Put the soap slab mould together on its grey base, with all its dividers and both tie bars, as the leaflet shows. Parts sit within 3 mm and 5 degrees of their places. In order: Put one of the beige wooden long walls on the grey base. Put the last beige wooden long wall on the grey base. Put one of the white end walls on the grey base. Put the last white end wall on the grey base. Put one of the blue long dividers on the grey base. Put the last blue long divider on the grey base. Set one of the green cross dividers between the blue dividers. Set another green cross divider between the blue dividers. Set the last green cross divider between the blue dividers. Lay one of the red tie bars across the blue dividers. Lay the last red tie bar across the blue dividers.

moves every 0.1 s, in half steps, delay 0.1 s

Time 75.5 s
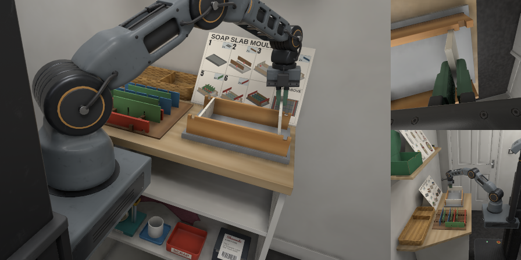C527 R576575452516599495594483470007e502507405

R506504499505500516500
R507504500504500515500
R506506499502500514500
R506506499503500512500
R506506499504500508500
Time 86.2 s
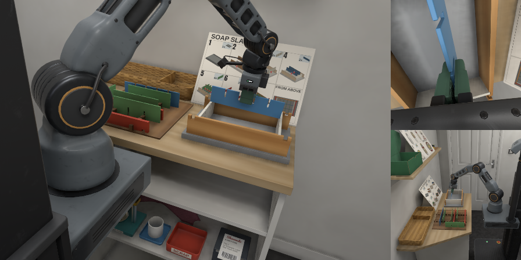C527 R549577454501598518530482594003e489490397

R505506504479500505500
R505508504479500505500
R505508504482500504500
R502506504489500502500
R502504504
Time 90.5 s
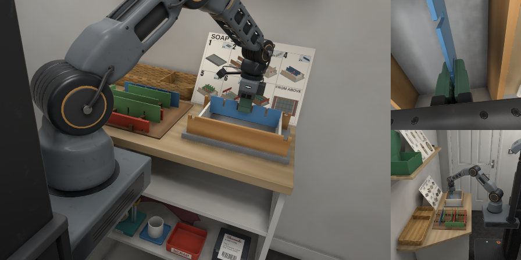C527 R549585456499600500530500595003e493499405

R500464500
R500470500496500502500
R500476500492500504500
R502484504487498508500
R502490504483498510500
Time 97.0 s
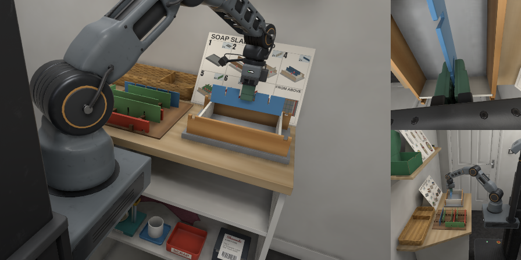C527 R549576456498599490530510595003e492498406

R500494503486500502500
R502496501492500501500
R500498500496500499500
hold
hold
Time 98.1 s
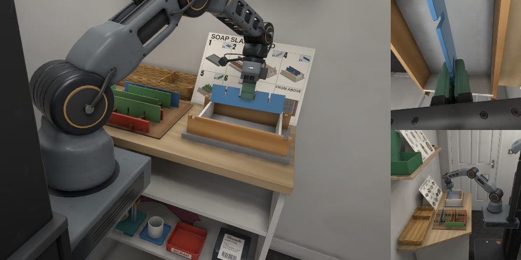C527 R549576457497598478530521593003e493503410

R500508500
R500506500
R502504501504500498500
R502502504510500497500
R499502502515500496500
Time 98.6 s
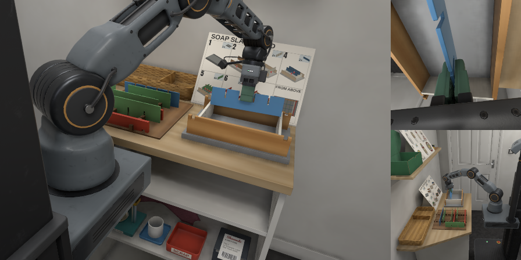C527 R549578457497598479530521593003e494503410

R497504498518500496500
R495506496519500494500
R497506498519500494500
R497506498515500496500
R497506498
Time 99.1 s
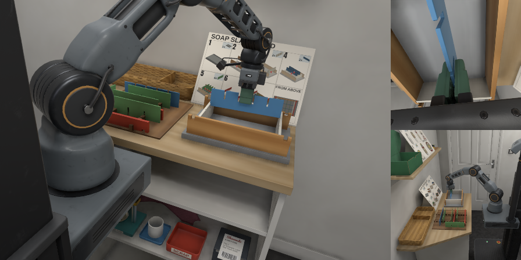C527 R549579457502600495530504595003e491497405

R498506496503500502500
R496506495
hold
R498508499
R502510501
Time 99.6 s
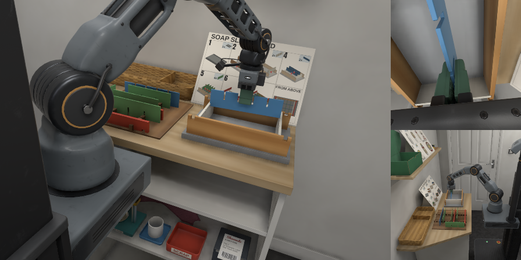C527 R549579456504600500530499596003e490495403

R502514501500500507500
R503518500500500510500
R502500501500500500500
hold
hold
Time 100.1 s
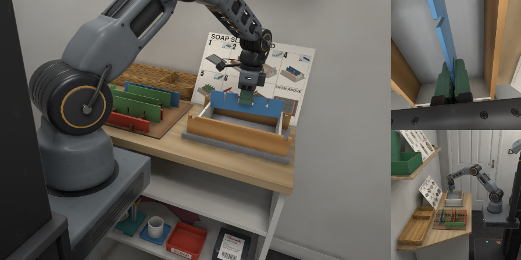C527 R549580456504600499530500596003e490495404

hold
hold
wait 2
R498498499
R498498499498502499500
R500500497
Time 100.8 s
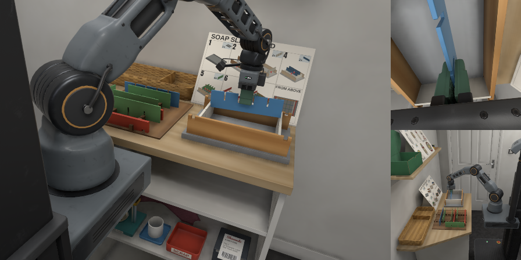C527 R549579456504600499530500595003e490495403

hold
R500502497500502503500
hold
R501502498
R500502500
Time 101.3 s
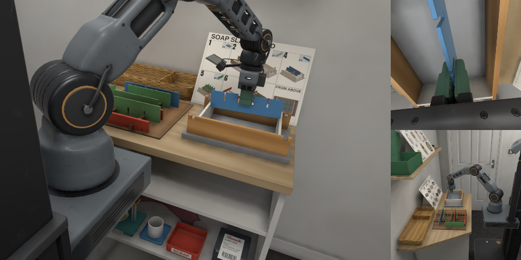C527 R549580456503600499531500595003e490495403

R500502500
R500502500500500503500
R500506500502500504500
R500508500502500504500
R500508500502500504500
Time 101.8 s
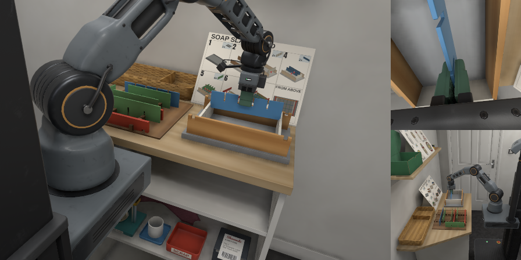C527 R549581456501600499531500595003e491496403

R502506501
R502504501500500503500
hold
hold
hold
R500510500
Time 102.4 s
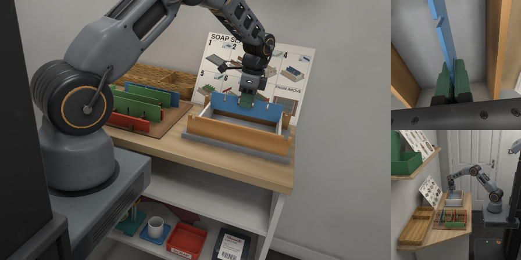C527 R549582456499600500531500595003e492497404

R500520500
R498530499
R501532498
R501534498
R500532500
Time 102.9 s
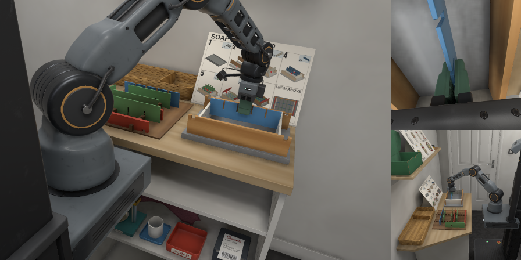C527 R549589456499600500531500595003e494499405

R500524500
R498516499
hold
R500504500
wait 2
R500500500500500500500
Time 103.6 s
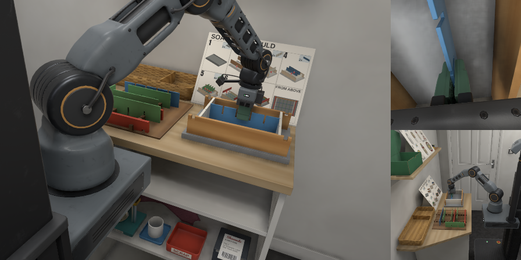C527 R549593456498600500531500595003e495501406

hold
hold
hold
R500500500500500500514
R500500500500500500509
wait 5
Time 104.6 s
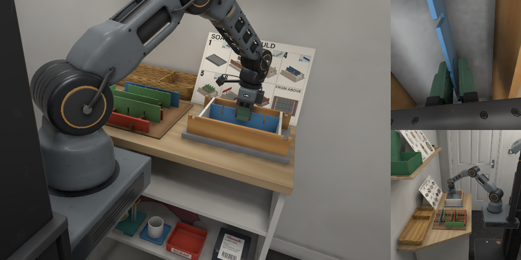C527 R549593456498600500531500595012e495501406

hold
R500486500498500499500
R500466500
R498432503
R490410507
R455424524
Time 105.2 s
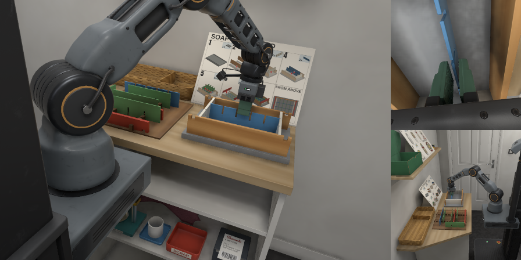C527 R549585456499600500531501595012e493498405

R419456543
R400484553
R396498555500500500500
R394504557
R394506557500500500500
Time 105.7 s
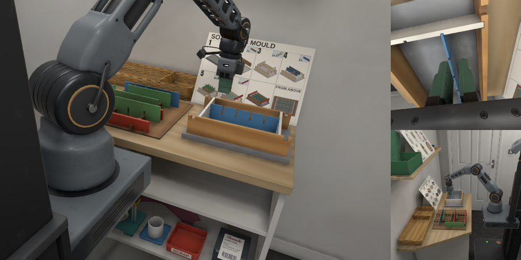C527 R529574467500600500531500595012e481491405

R394506557
R393506556500500500500
R393504556
R394504557500502500500
R395502560
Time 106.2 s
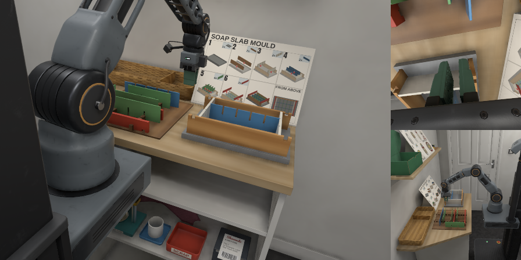C527 R500576482500600499531500595012e469490411

R396504558
R401504554
R408502549500500500500
R430502538
R454502526
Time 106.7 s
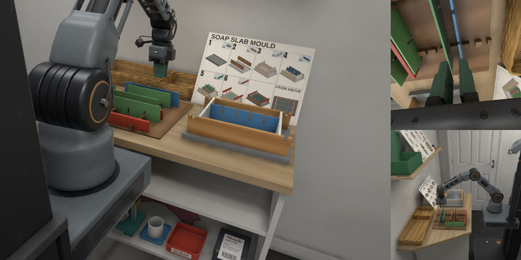C527 R473576497501600499532501595012e459494419

R482502511
R495500504
hold
hold
R502514501
R502530501
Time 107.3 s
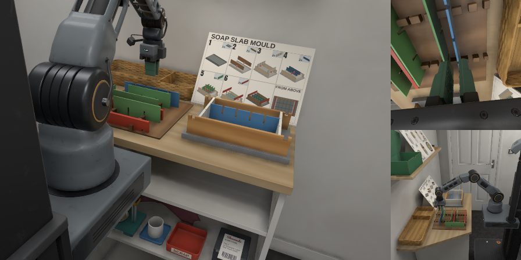C527 R466577500501600499532501595012e456496422

R500548500
R500558500
R500562500
R500558500
R500542500
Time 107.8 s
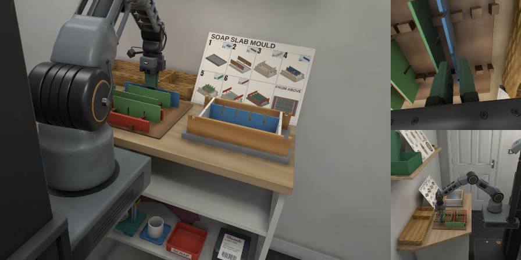C527 R466590500501600499532501595012e457501426

R500528500
R501514498
R501504498
hold
R500500500500500500488
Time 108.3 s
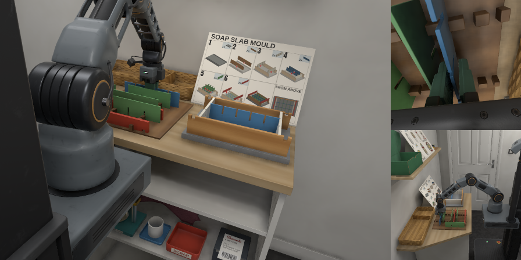C527 R467597500501600499532501595012e457504428

hold
hold
hold
hold
hold
hold
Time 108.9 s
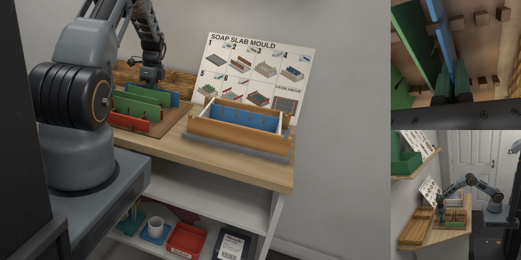C527 R467597500501600499532501595004e457504428

hold
R500482500
R500462500
R500430500
R503406500
R513392492
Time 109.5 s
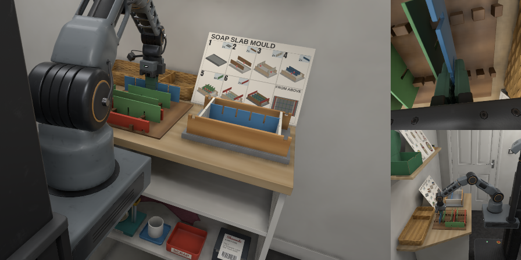C527 R467589500501600499532500595003e457500425

R528398478500500500500
R556432457504500498500
R580468437505500496500
R593490427505498496500
R594496425505498496500
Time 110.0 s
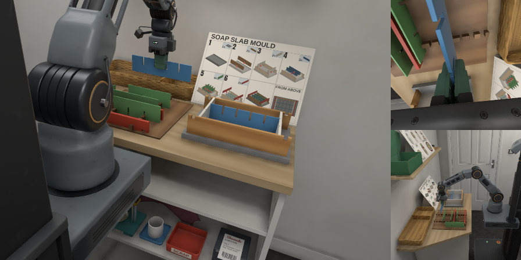C527 R478568492502600502532497595003e460489413

R593500427506500495500
R594502428506500495500
R594500428506500495500
R590498430506500495500
R592498428505500496500
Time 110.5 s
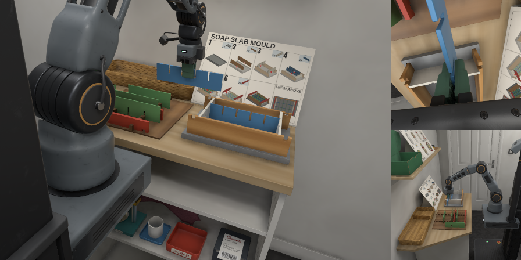C527 R503567472505600508531490595003e466481399

R594498425505500496500
R596498426506500495500
R592500428506498495500
R587502432505498496500
R579508439505500496500
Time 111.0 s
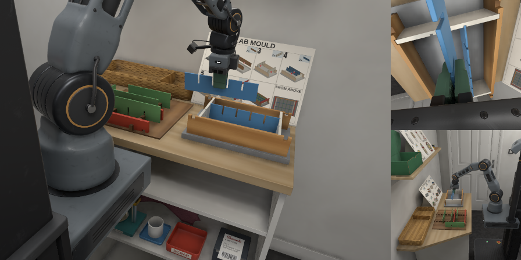C527 R528567452509599514530484594003e472479389

R566520449504500495500
R550530462502500497500
R530532480
R511526495
R500514500
